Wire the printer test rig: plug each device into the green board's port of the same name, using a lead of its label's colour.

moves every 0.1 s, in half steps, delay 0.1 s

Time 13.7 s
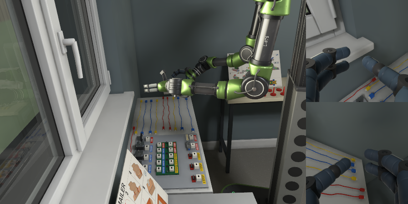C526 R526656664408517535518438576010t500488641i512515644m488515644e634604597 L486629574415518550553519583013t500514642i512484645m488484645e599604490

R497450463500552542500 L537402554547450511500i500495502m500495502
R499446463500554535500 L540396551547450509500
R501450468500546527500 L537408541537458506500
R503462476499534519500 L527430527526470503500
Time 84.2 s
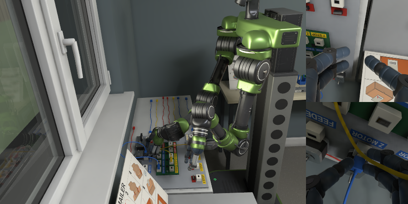C526 R478706528447584509533530410014t500487645i512523647m488513645e566660576 L526680467472596507497507400022t500520645i512481646m488481647e589691513

R502528506
R502528506499500498500
R502524506
hold
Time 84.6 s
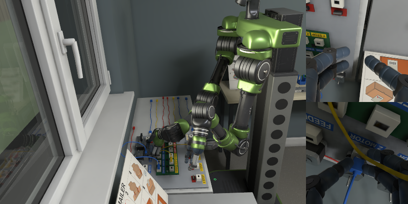C526 R478708528447584508533529410014t500486645i512523647m488512643e566660576 L526680467472596507497507400022t500520645i512481646m488481647e589691513

R502508506
R502502506
R502500506
hold
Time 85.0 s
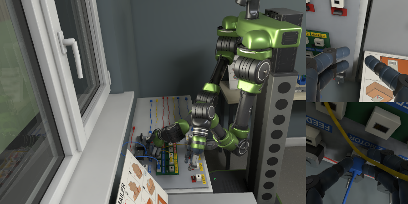C526 R478708528447584508533529410014t500486645i512523647m488513643e566660576 L526681467472596507497507400022t500520645i512481646m488481647e589691513

R502502506
hold
hold
R501500504t500488501m500512504 Lt500504500i500496500m500496500
R503494503t500486501m500514504
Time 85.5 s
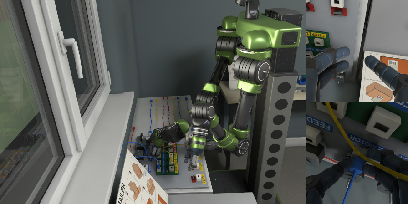C526 R478708528447585508533529410019t500483645i512523647m488515645e566660576 L526680467472596507497507400025t500522645i512480646m488480647e589691513

R507484502t500485500m500516504
R513468500t500493500m500508501
R524450497t500501500m500500499
R535430498m500497499
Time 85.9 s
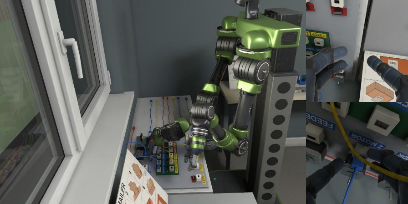C526 R480704528448585508533529410034t500473645i512523647m488526647e567661577 L526680467472596507497507400030t500524646i512477646m488477647e589691513

R546402499 L502498506500502500500
R551382510501498498500m500498500 L498498513498506499500
R533388547507494488500 L488496537494520493500
R508410589510492476500 L477494561488534489500
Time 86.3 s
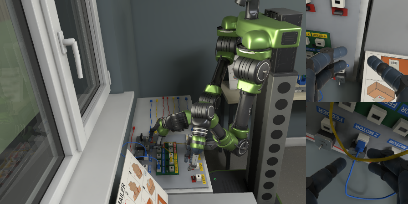C526 R487688529449586508535529411030t500475646i512523647m488523646e570664578 L525680469473596507494506400030t500524646i512477646m488477647e589691513

R480440629513490467500 L466494588482548482500
R468466652516488462500 L458496602479558479500
R467478660516484462500 L455498607476562476500
R471482661516480462500 L454498606475564474500
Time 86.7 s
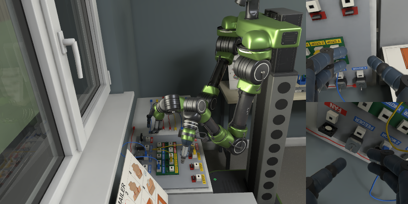C526 R483680551466593512547528416030t500476646i512523647m488523646e565668587 L519680484485599502465497406030t500524646i512477646m488477647e586691517

R477478661514476462500 L452500604473562473500
R484476661514472464500 L449502603471562473500
R491470659515468466500 L446502604469562474500
R499464657516462468500 L442504607467560472500
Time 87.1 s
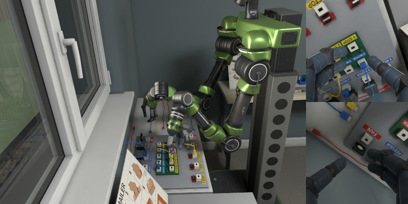C526 R480677577484597516564522427030t500476646i512523647m488523646e560671598 L511680500500599488434491425030t500524646i512477646m488477647e581690522

R506454651518456470500 L441502610465558473500
R508448646519452473500 L440504612462556472500
R512446638520446475500 L440502614463556474500
R515446633518444478500 L441502618460556472500
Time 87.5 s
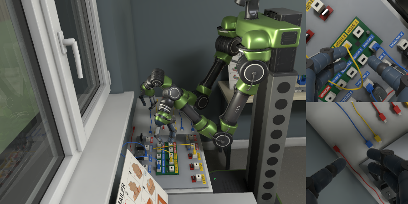C526 R481669601495597522584516448030t500476646i512523647m488523646e558674608 L501681517509594466412491452030t500524646i512477646m488477647e574688530

R516448629518440478500 L442502622458554473500
R516452625519440480500 L444502627457552475500
R514460615518442482500 L447500631455550476500
R514470602514448483500 L452500633455550476500
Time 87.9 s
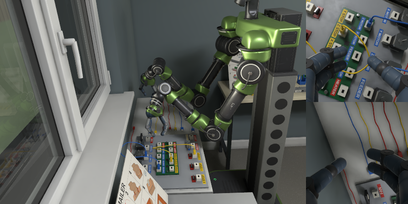C526 R483661624497595532598508484030t500476646i512523647m488523646e556675617 L490681540508579439401499486030t500524646i512477646m488477647e569684541

R512478582511458486500 L457500636453548476500
R510486562509468489500 L464500632456546478500
R507490538507480494500 L473500619459540483500
L481502598467532487500
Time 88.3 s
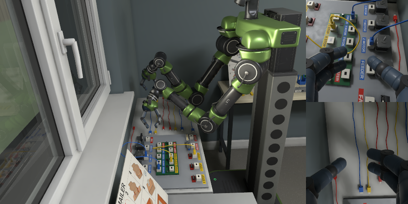C526 R485659634497593536600503502030t500476646i512523647m488523646e555675623 L484681560499560420401511509030t500524646i512477646m488477647e565679553

L489502562479520492500
L495500531
L500498508498504499500
hold
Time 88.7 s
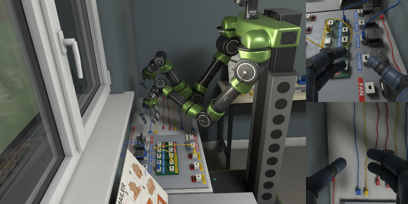C526 R485658634497593536600503503030t500476646i512523647m488523646e555675624 L483681566496554416402515515030t500524646i512477646m488477647e564677557

hold
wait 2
L501500498
R501500496 L501500496
hold
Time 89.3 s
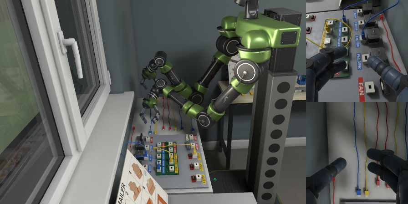C526 R485658634497593536600503502030t500476646i512523647m488523646e555675624 L483681566495554416402515515030t500524646i512477646m488477647e565677557

hold
hold
hold
B500496500
B501485500
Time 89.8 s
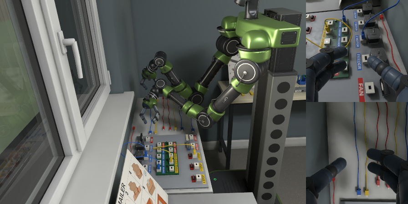C526 R485659634497593536600503502030t500476646i512523647m488523646e555676624 L483681566495555416402515515030t500524646i512477646m488477647e565677557

B501473500
B501470500
B501479500
hold
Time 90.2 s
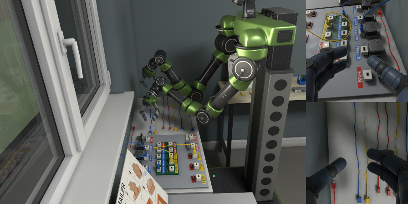C526 R485659646497594535600503502030t500476646i512523647m488523646e555676634 L483681578495554416402515515030t500524646i512477646m488477647e565677568

hold
hold
hold
hold
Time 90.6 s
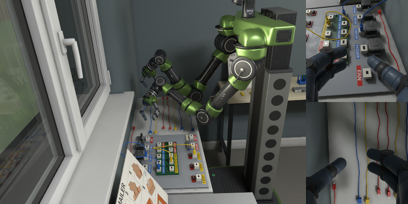C526 R484658643497593536600503503030t500476646i512523647m488523646e555675634 L483681575495555417402514515030t500524646i512477646m488477647e565677567

hold
hold
hold
R503498495
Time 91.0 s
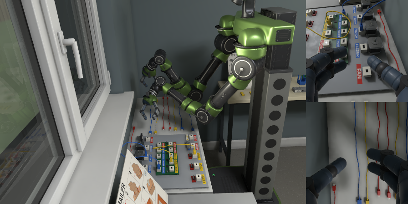C526 R484659645497593536600503502030t500476646i512523647m488523646e555676634 L483681577495554416402515515030t500524646i512477646m488477647e565677568

hold
hold
hold
R500498521506496500500 L497514518497506497500
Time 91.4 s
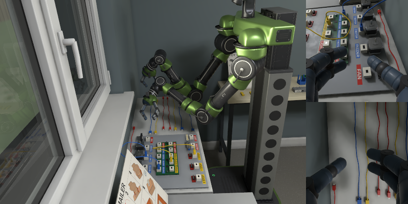C526 R485659645497593536600503502030t500476646i512523647m488523646e555676634 L483681577495555416402515515030t500524646i512477646m488477647e565677568

R498498542515490500500 L491530538494512493500
R498504571524484497500 L487552569492516486500
R499510588532480495500 L486566592492520480500
R502522596539478490500 L488572608493522477500
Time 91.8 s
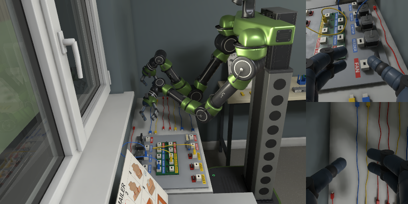C526 R484660656495588548599500511030t500476646i512523647m488523646e557677637 L480690588492551414405524523030t500524646i512477646m488477647e563674572

R504530589544478487500 L491572609495524476500
R506540569543482483500 L496576585497518482500
R506542548540484480500 L499582552499512490500
R506540527532488480500 L502578522501506496500
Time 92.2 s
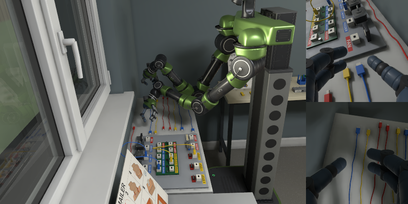C526 R484665668496576564597488520030t500476646i512523647m488523646e564681640 L479701601489549414410533530030t500524646i512477646m488477647e560667581

R504536513526490482500 L502564506
R504524505 L502540499
hold
hold
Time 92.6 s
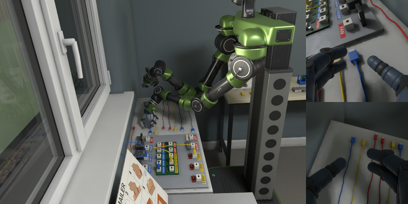C526 R485670670499569572595478522030t500476646i512523647m488523646e567683640 L479709602488549414411533531030t500524646i512477646m488477647e560667581

hold
hold
L504502486t500496500i500504500m500505500
L505508474t500495500
L505514461i500504500
